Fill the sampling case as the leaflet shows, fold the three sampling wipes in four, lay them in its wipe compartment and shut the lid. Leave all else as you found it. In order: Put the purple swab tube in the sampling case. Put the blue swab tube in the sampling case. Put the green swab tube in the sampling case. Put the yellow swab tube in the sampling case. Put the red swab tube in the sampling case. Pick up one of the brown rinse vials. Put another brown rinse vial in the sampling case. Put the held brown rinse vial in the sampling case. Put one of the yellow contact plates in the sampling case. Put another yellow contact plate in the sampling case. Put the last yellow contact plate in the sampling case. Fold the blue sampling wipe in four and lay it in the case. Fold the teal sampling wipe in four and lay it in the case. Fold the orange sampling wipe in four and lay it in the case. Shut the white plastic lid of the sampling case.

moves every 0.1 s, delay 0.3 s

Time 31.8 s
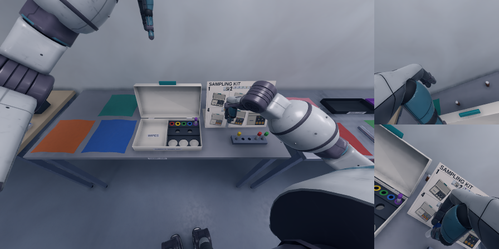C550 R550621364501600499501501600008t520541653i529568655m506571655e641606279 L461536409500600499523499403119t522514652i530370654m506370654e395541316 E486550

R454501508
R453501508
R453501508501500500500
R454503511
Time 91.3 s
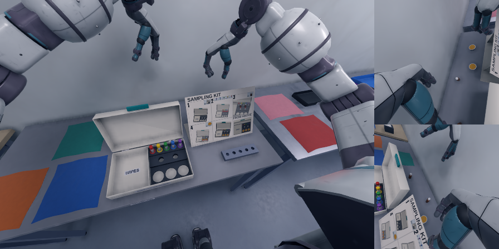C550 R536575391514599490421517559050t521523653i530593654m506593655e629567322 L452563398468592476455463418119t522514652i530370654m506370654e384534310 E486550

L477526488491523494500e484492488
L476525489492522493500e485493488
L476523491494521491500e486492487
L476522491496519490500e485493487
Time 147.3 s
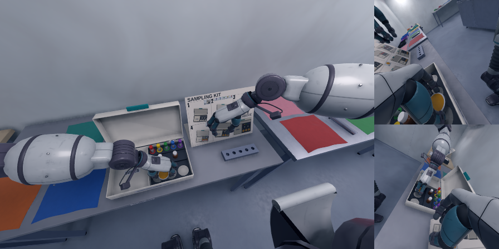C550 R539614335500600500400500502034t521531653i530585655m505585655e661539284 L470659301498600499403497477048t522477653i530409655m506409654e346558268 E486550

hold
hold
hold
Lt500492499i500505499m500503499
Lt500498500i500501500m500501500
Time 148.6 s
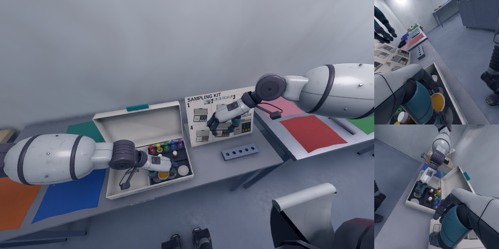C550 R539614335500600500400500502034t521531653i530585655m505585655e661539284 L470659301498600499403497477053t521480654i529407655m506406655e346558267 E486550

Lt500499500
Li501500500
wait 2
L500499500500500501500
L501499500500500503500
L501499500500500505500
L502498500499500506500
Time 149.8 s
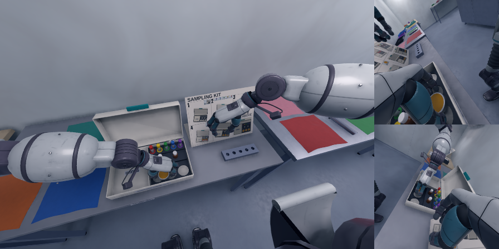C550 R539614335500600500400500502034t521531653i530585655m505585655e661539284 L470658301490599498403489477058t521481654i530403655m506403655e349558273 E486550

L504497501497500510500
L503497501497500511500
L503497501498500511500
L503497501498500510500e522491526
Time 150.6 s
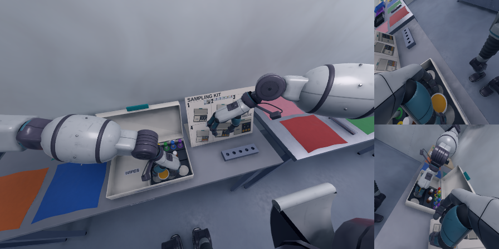C550 R539614335500600500400500502034t521531653i530585655m505585655e661539284 L471655301460591491411459478058t521481654i530403655m506403655e365552294 E486550

L502499500499500505500
L501499500499500503500
hold
hold
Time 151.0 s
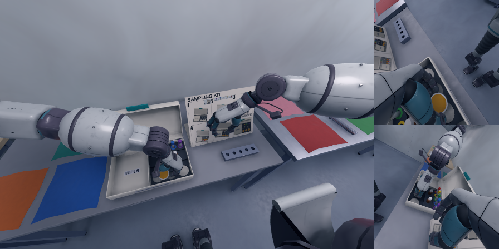C550 R539614335500600500400500502034t521531653i530585655m505585655e661539284 L471654301450586488417448479058t521481654i530403655m506403655e372551300 E486550

hold
hold
L498500500
L497501499
L496501499
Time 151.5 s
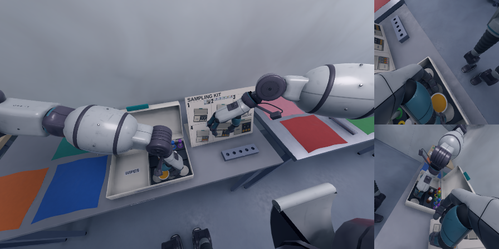C550 R539614335500600500400500502034t521531653i530585655m505585655e661539284 L472654302448585488418447480058t521481654i530403655m506403655e373550301 E486550

L496500499
L496500499
L497500499
L497500499
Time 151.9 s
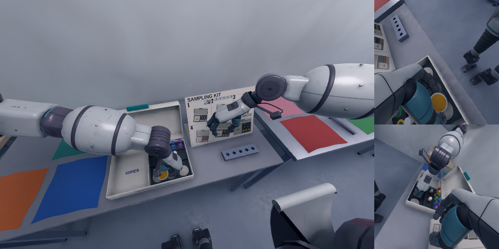C550 R539614335500600500400500502034t521531653i530585655m505585655e661539284 L470654301448585488418447480058t521481654i530403655m506403655e371550300 E486550

L497500499
L496500499
L496500499
L496500499
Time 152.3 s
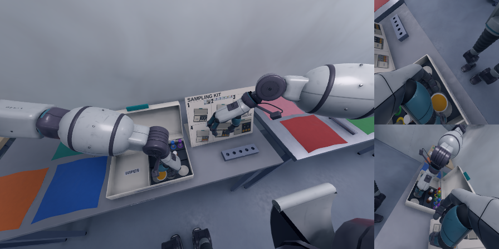C550 R539614335500600500400500502034t521531653i530585655m505585655e661539284 L469654301448585488418447480058t521481654i530403655m506403655e370550299 E486550

L496501499
L496501499
L497500499
L497500500
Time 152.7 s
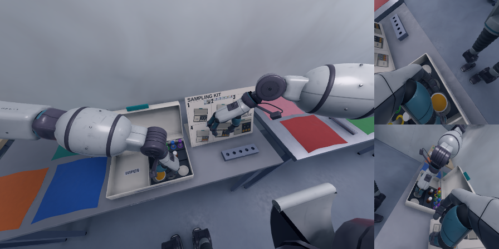C550 R539614335500600500400500502034t521531653i530585655m505585655e661539284 L467654300448585488418447480058t521481654i530403655m506403655e368550297 E486550

L496500500
L496500499
L496500499
L496501499500501500500
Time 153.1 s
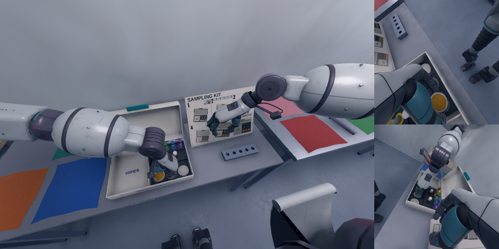C550 R539614335500600500400500502034t521531653i530585655m505585655e661539284 L465655300448585488418447480058t521481654i530403655m506403655e367550296 E486550

L496501499
L497500499
L498500499
hold
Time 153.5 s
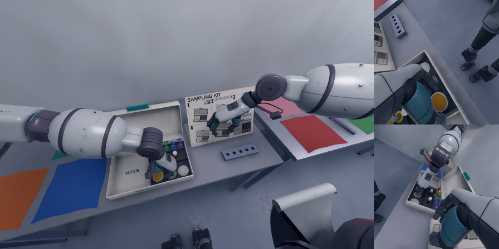C550 R539614335500600500400500502034t521531653i530585655m505585655e661539284 L464655300448585488418447480058t521481654i530403655m506403655e366550295 E486550

hold
R500499500t500499500i500502500m500501500 L500495500e500494500
R500498501t500495500i500505500m500505500 L500490500e499490500
R500496502500499500500t500492500i500508500m500508500 L501480500e498485499
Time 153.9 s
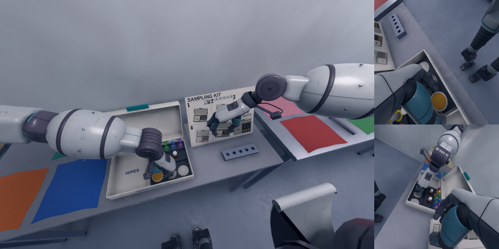C550 R539614335500600500400500502034t521531653i530585655m505585655e661539284 L463655300448585488418447480058t521481654i530403655m506402655e365550294 E486550

R500496502t500489500i500510500m500511500 L500473499e495482497
R500493504500498500500t501489500i500511500m500511500 L492466500500500498500e485477485
R500492505500498500500t501488500i500511500m500511500 L481465498500500496500e472477470
R499489505500498500500t500489500i500511500m501511500 L469469497501500494500e461480453
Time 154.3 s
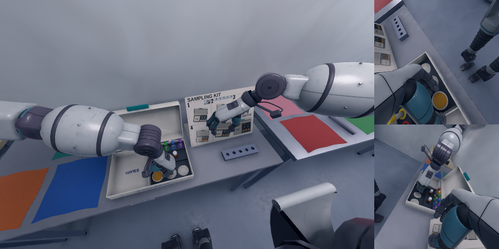C550 R539613336500600500400500502049t521523653i530593655m505593655e661538284 L463647300448585488417447480058t521481654i530403655m506403655e364544294 E486550

R498487505500497499500t500492500 L460476495502500492500e455486438
R498485507500496499500 L456479495502500491500e456490429
R499484508500496499500 L456480494501501492500
R500484510500496499500 L457479495501501492500
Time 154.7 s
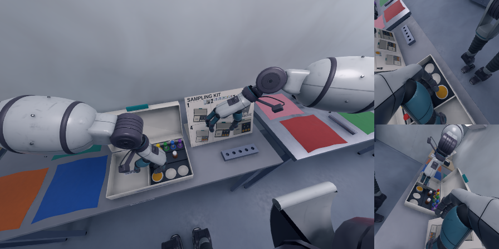C550 R539608338500600500400500498075t521510653i530606655m506606655e660537286 L451634299456590490413455480058t521481654i530403655m506403655e348535274 E486550

R500484510500496500500 L458480496501500492500
R500484509500496500500 L457481496501500492500
R500483509500497499500 L456481495501501493500
R499483509500497499500 L455482495501501493500e493505436
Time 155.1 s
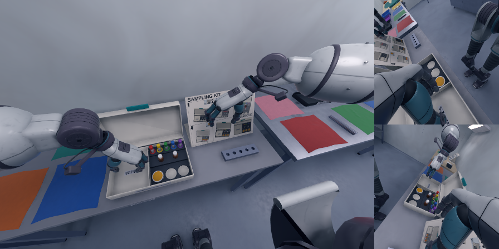C550 R538601342500600500400500491078t521509653i530607655m506607655e658535289 L433624296469595493407468480058t521481654i530403655m506403655e333534240 E486550

R499483509499496499500 L455484496501500494500e497504443
R500483510500496499500 L455486497501500494500
R500484510500496499500 L455488497500501495500
R500483509500496500500 L454489498500501496500
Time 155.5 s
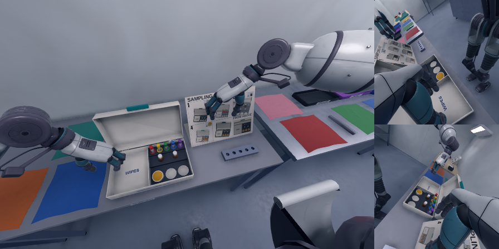C550 R538594346501600500401501486078t521509653i530607655m506607655e656532293 L415617295481598496404480480058t521481654i530403655m506403655e329537211 E486550

R499483509500496500500 L453490498500500496500
R500484509500496499500e493490509 L453492498500500497500
R499484509500496499500e493489509 L454492498500501497500
R499486508499497499500 L454493498499501497500
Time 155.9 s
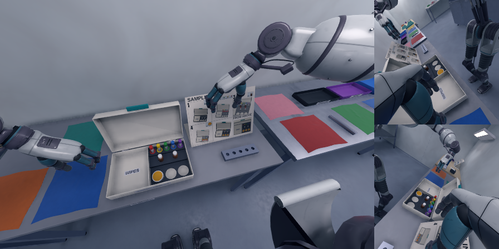C550 R538586350501600501402501480078t521509653i530607655m506607655e654530295 L395611294489599498402489481058t521481654i530403655m506403655e330541192 E486550

R500488507499497499500 L453493499499501497500
R500489507500497500500 L454493499500501498500
R500491506500498500500 L455493498500500498500
R500493504500499499500 L460494498500500498500
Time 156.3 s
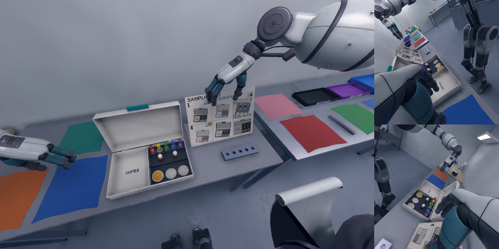C550 R538580353502600500403502475078t521509653i530607655m506607655e652527299 L375608293495600499402495482058t521481654i530403655m506403655e332543184 E486550

R500494503500499499500 L467495499500501498500
R500496502500499500500 L477497500
R500498501 L487498500499500500500
L495499500
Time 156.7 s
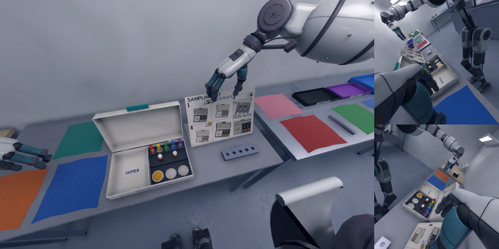C550 R538576355503600500404503472078t521509653i530607655m506607655e650525301 L358605292500600500401500483058t521481654i530403655m506403655e332543182 E486550

hold
hold
hold
hold
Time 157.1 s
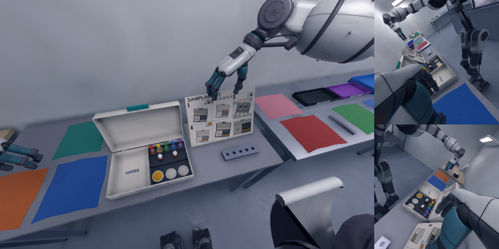C550 R538576355502600500404502472078t521509653i530607655m506607655e650525301 L355605292500600500401500483058t521481654i530403655m506403655e332543182 E486550

B500498501
B501494503
R501500501 B502490505
B502486507
B502481509
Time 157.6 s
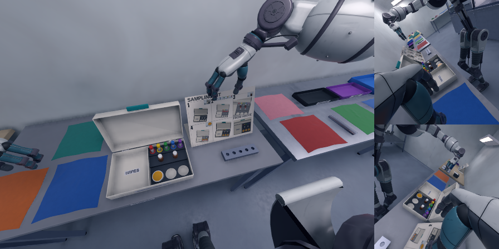C550 R538576355502600500404502472078t521509653i530607655m506607655e651525302 L355605292500600500401500483058t521481654i530403655m506403655e333543182 E486550

L501499501 B503478510
B504475512
B504472514
B504469515
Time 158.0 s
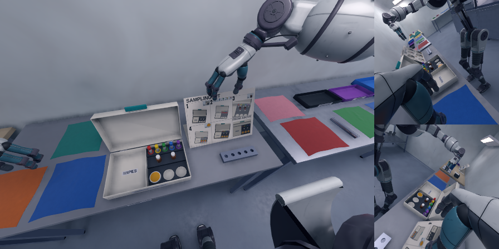C550 R538576356502600500404502472078t521509653i530607655m506607655e651525302 L355605292500600500401500483058t521481654i530403655m506403655e334543182 E486550

B505467516
B505465517
B505463517
B505463518
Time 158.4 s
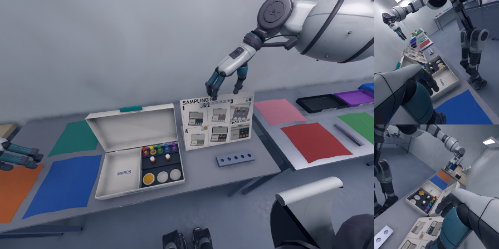C550 R538576356502600500404502472078t521509653i530607655m506607655e652525303 L355605292500600500401500483058t521481654i530403655m506403655e334543182 E486550

B506463518
B506462518
B505462518
B505464518
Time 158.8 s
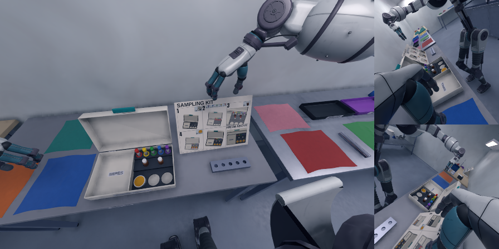C550 R538576356502600500404502472078t521509653i530607655m506607655e651525303 L355605292500600500401500483058t521481654i530403655m506403655e334543182 E486550

B505466517
B505467516
B504469514
B504472513
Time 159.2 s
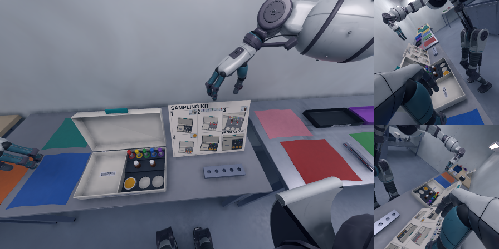C550 R538576356502600500404502472078t521509653i530607655m506607655e651525303 L355604292500600500401500483058t521481654i530403655m506403655e334543182 E486550

B503476512
B503479511
B503482508
B502486506
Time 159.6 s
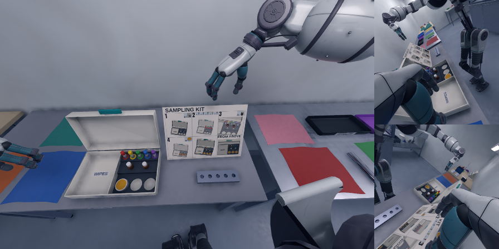C550 R538576356502600500404502472078t521509653i530607655m506607655e650525302 L355605292500600500401500483058t521481654i530403655m506403655e333543182 E486550

B501491505
B501495503
hold
hold
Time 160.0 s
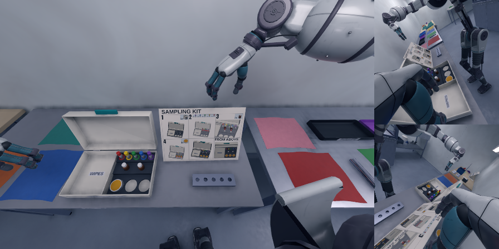C550 R538576356502600500404502472078t521509653i530607655m506607655e650525301 L355605292500600500401500483058t521481654i530403655m506403655e332543182 E486550

hold
hold
hold
R501501505
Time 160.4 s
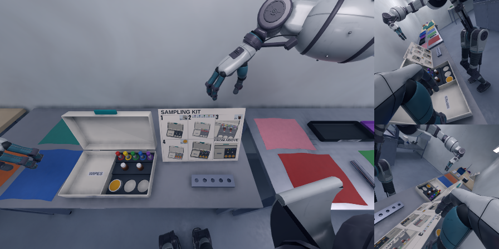C550 R538576356502600500404502472078t521509653i530607655m506607655e650525301 L355605292500600500401500483058t521481654i530403655m506403655e332543182 E486550

R499501510
R498502519
R497503527
R497504535
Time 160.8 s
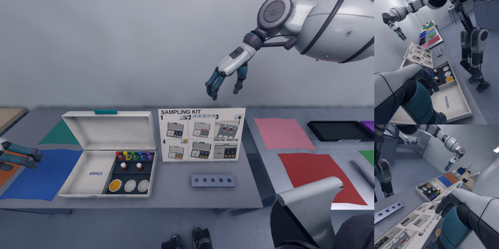C550 R538576357502600500404502472078t521509653i530607655m506607655e649525302 L355605292500600500401500483058t521481654i530403655m506403655e332543182 E486550

R497504540e481493522
R497505542e480493522
R497506542e479496522
R497513539e480501521
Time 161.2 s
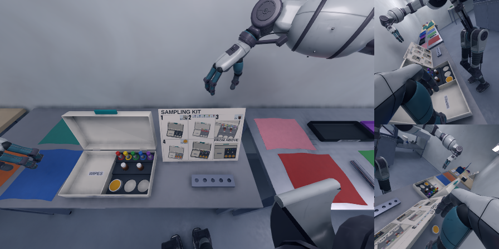C550 R537577370502600500404502472078t521509653i530607655m506607655e643524310 L355605292500600500401500483058t521481654i530403655m506403655e332543182 E486550

R497522534e482505519
R498532525e486509515
R499537516e491511510
R500540508e496513506
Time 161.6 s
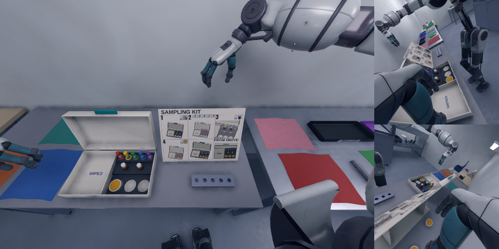C550 R536582387502600500404502472078t521509653i530607655m506607655e634524320 L355605292500600500401500483058t521481654i530403655m506403655e332543182 E486550

R500542502e498514504
R500542500e499515503
R500541500e498514503
R501544500e497516504
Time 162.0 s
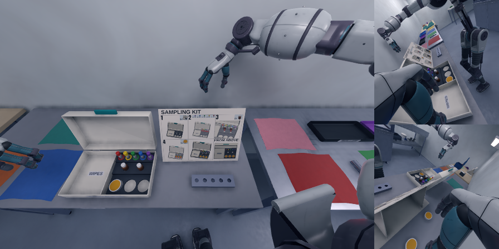C550 R535598393502600500404502472078t521509653i530607655m506607655e631529323 L355605292500600499401500483058t521481654i530403655m506403655e332543182 E486550

R500542501501500500500e496515504
R500543501e495516505
R500542500e495516505
R500543500e494517505
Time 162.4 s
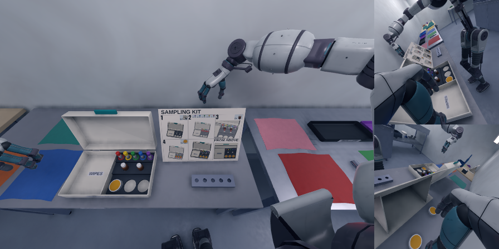C550 R536617394502600500404502472078t521509653i530607655m506607655e629536325 L355605292500600500401500483058t521481654i530403655m506403655e332543182 E486550

R500540501e494517504
R500536500e494516504
R500532500e495514504
R500522500e496509503
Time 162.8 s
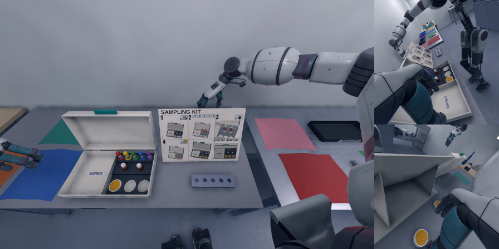C550 R535636394503600500404503472078t521509653i530607655m506607655e626543328 L355604292500600500401500483058t521481654i530403655m506403655e332543182 E486550

R500512500
R500504500
hold
hold
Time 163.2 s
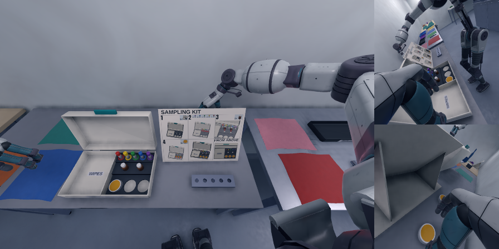C550 R535647394503600500404503472078t521509653i530607655m506607655e625547329 L355604292500600500401500483058t521481654i530403655m506403655e332543182 E486550

R500500501
hold
R500502500
R500504500
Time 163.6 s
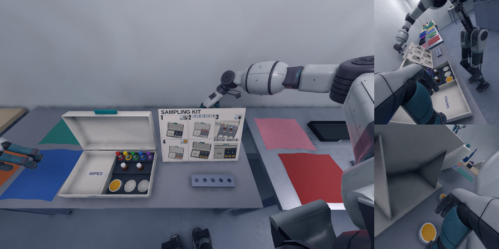C550 R535648394503600501404503472078t521509653i530607655m506607655e624548329 L355605292500600500401500483058t521481654i530403655m506403655e332543182 E486550

R500508500
R500511500
R500515499500499500500
R500517499
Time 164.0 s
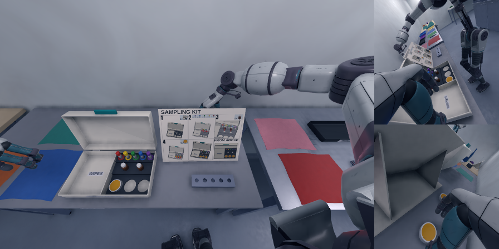C550 R535650394503600501404503472078t521509653i530607655m506607655e624549329 L355605292500600500401500483058t521481654i530403655m506403655e332543182 E486550

R500516500
R500513500e497504502
R499509500e497502501
R499505500e499501500
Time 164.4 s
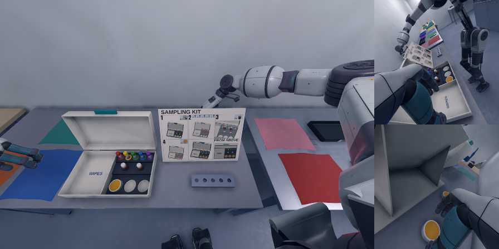C550 R536656394503600501404503471078t521509653i530607655m506607655e623553330 L355605292500600500401500483058t521481654i530403655m506403655e332543182 E486550

R500502500
hold
hold
hold
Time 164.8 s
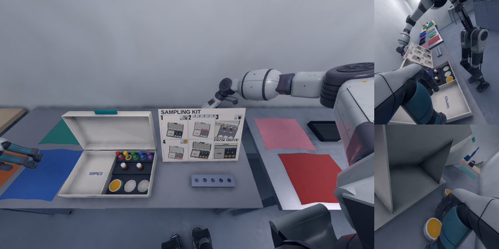C550 R535660394503600501404503471078t521509653i530607655m506607655e622554331 L355605292500600500401500483058t521481654i530403655m506403655e332543182 E486550

hold
R500501500
R500502500
R500503500500500501500
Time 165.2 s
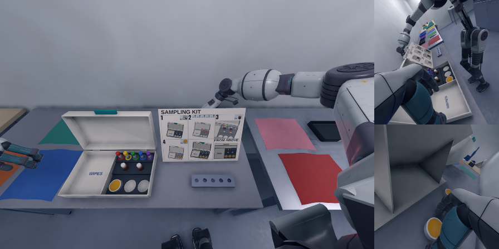C550 R535660394503600501404503471078t521509653i530607655m506607655e622554331 L355605292500600500401500483058t521481654i530403655m506403655e332543182 E486550

R500504500
R500504499
R500503499
hold
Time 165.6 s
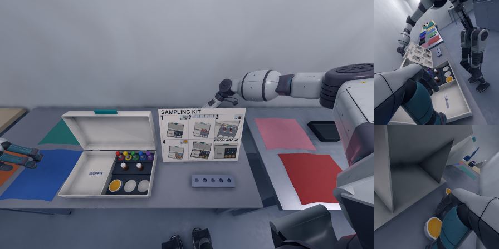C550 R535661394502600501404502471078t521509653i530607655m506607655e622555330 L355605292500600500401500483058t521481654i530403655m506403655e332543182 E486550

R500501500
hold
hold
Rt500503500i500499500m500498500
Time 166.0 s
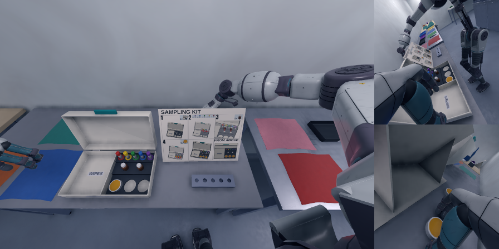C550 R535662394502600501404502471078t521509653i530607655m506607655e622555330 L355604292500600500401500483058t521481654i530403655m506403655e332543182 E486550

Rt500506500i500495500m500495500
Rt500509500i500492500m500491500
Rt500511500i500489500m500489500
Rt500511500i500489500m500489500
Rt500510500i500489500
Rt500507500i500495500m499494500
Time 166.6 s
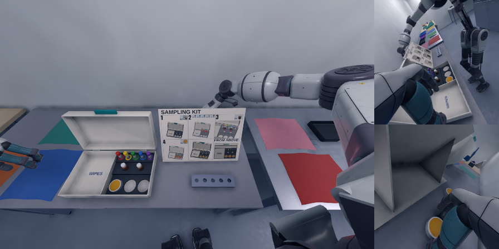C550 R535662394502600501404502471065t522515653i530601655m506601655e622555330 L355605292500600500401500483058t521481654i530403655m506403655e332543182 E486550

Rt500499499i500499499m500499499
Rt500503499i500497499m500498499
Rt501507499i500494499m500498499
Rt501510498
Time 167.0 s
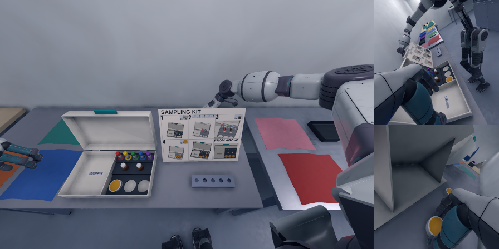C550 R535662394502600501404502471050t521523654i530593655m506592655e622555330 L355605292500600500401500483058t521481654i530403655m506403655e332543182 E486550

Rt501511498i500493499m500496499
Rm500495499
Rt500510499i500492499
hold
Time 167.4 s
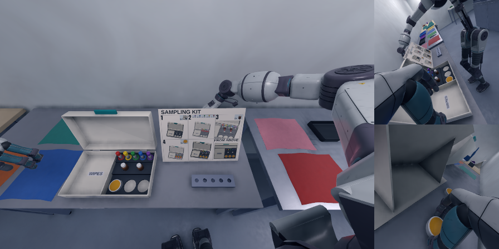C550 R535662394502600501404502471049t522523653i530592654m506592655e622555330 L355605292500600500401500483058t521481654i530403655m506403655e332543182 E486550

hold
hold
hold
hold
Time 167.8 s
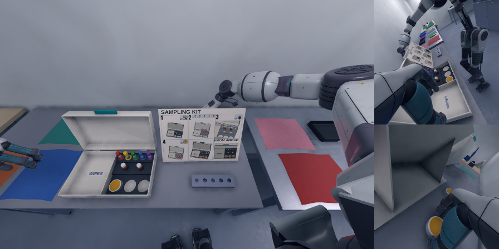C550 R535662394502600501404502471048t521523653i530591654m506591654e622555330 L355605292500600500401500483058t521481654i530403655m506403655e332543182 E486550

hold
R500496500
R500490500
R500482500
R500475499e506485497
R500466500e507480497
R500460500e508480496
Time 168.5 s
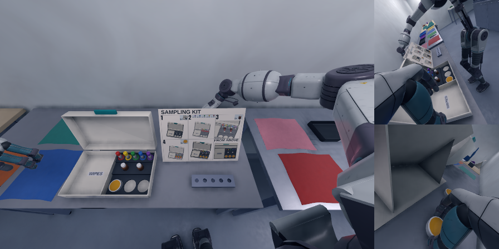C550 R535659394502600501404502471048t521522653i530591654m506591654e623553330 L355604292500600500401500483058t521481654i530403655m506403655e332543182 E486550

R500459500e508482495
R500458500e507482495
R500457501e506482495
R500458500e506483495
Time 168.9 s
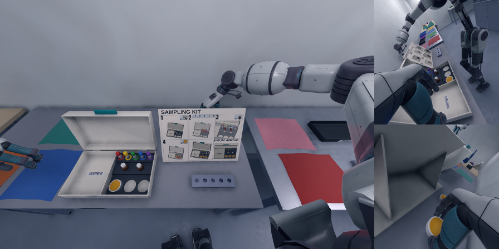C550 R536644394502600501404502471048t521522653i530591654m506591654e627545328 L355604292500600500401500483058t521481654i530403655m506403655e332543182 E486550

R499458500e505484495
R499459500e504485496
R500457501e504484496
R500459500e504485496
